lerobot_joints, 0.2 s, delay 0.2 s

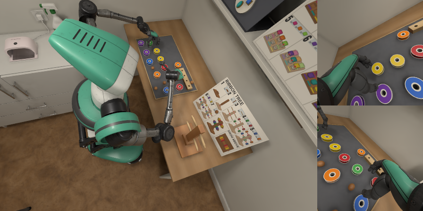R joints 61 7 -55 102 32 -84 44, 490 132 903, -6 19 -98, 90 44 3, 61, tips 15 9 124, 24 85 125, 6 85 125, -10 40 66, -21 39 59. L joints 46 107 -53 108 95 -35 20, 456 490 881, 0 -14 -99, -98 -18 3, 60, tips 15 -9 124, 24 -84 126, 7 -85 126, -10 -40 66, -22 -39 60. Torso joints 199. Base. Camera 92 -413 1783, 24 37 -90, 94 -30 13
{"right_j1.pos": 60.6, "right_j2.pos": 7.1, "right_j3.pos": -54.7, "right_j4.pos": 101.9, "right_j5.pos": 31.6, "right_j6.pos": -84.5, "right_j7.pos": 44.1, "right_grip.pos": 64, "right_thumb_x.pos": 14.9, "right_thumb_y.pos": 8.7, "right_thumb_z.pos": 124.0, "right_index_x.pos": 23.9, "right_index_y.pos": 84.7, "right_index_z.pos": 125.3, "right_middle_x.pos": 5.9, "right_middle_y.pos": 84.9, "right_middle_z.pos": 125.1, "right_ring_x.pos": -10.2, "right_ring_y.pos": 40.3, "right_ring_z.pos": 66.0, "right_little_x.pos": -21.1, "right_little_y.pos": 38.6, "right_little_z.pos": 59.2, "left_j1.pos": 46.1, "left_j2.pos": 107.3, "left_j3.pos": -52.6, "left_j4.pos": 108.1, "left_j5.pos": 94.9, "left_j6.pos": -35.2, "left_j7.pos": 20.0, "left_grip.pos": 63, "left_thumb_x.pos": 14.6, "left_thumb_y.pos": -9.2, "left_thumb_z.pos": 124.4, "left_index_x.pos": 23.9, "left_index_y.pos": -84.4, "left_index_z.pos": 125.8, "left_middle_x.pos": 6.7, "left_middle_y.pos": -84.7, "left_middle_z.pos": 125.6, "left_ring_x.pos": -10.0, "left_ring_y.pos": -40.0, "left_ring_z.pos": 65.7, "left_little_x.pos": -21.7, "left_little_y.pos": -38.7, "left_little_z.pos": 59.9, "t1.pos": 199.4, "forward.pos": 0.0, "left.pos": 0.0, "turn_left.pos": 0.0}

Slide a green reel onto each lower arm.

{"right_j1.pos": 73.8, "right_j2.pos": -5.0, "right_j3.pos": -67.2, "right_j4.pos": 79.7, "right_j5.pos": 32.9, "right_j6.pos": -78.2, "right_j7.pos": 44.4, "right_grip.pos": 64, "right_thumb_x.pos": 15.0, "right_thumb_y.pos": 8.6, "right_thumb_z.pos": 124.0, "right_index_x.pos": 23.9, "right_index_y.pos": 84.8, "right_index_z.pos": 125.3, "right_middle_x.pos": 5.9, "right_middle_y.pos": 85.0, "right_middle_z.pos": 125.1, "right_ring_x.pos": -10.3, "right_ring_y.pos": 40.6, "right_ring_z.pos": 65.7, "right_little_x.pos": -20.6, "right_little_y.pos": 38.6, "right_little_z.pos": 59.3, "left_j1.pos": 45.7, "left_j2.pos": 104.7, "left_j3.pos": -55.0, "left_j4.pos": 96.8, "left_j5.pos": 97.1, "left_j6.pos": -34.1, "left_j7.pos": 7.2, "left_grip.pos": 63, "left_thumb_x.pos": 14.7, "left_thumb_y.pos": -9.0, "left_thumb_z.pos": 124.4, "left_index_x.pos": 23.8, "left_index_y.pos": -84.2, "left_index_z.pos": 125.8, "left_middle_x.pos": 6.6, "left_middle_y.pos": -84.4, "left_middle_z.pos": 125.6, "left_ring_x.pos": -10.0, "left_ring_y.pos": -40.1, "left_ring_z.pos": 65.8, "left_little_x.pos": -21.5, "left_little_y.pos": -38.6, "left_little_z.pos": 59.9, "t1.pos": 199.0, "forward.pos": 0.0, "left.pos": -0.2, "turn_left.pos": 0.0}
